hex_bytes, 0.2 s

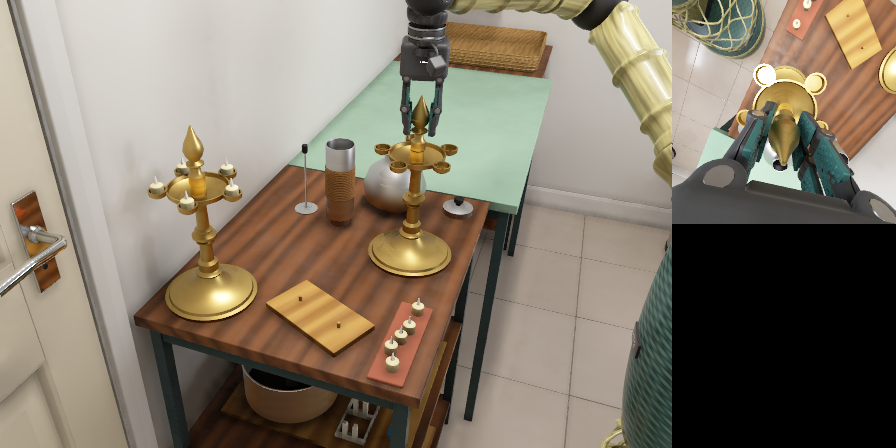R 154 435 1039, 1 100 0, -99 1 15, 31. Camera 727, 0 53 85, 100 0 0

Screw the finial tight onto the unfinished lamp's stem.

7FE7FC802807812D0AD2D
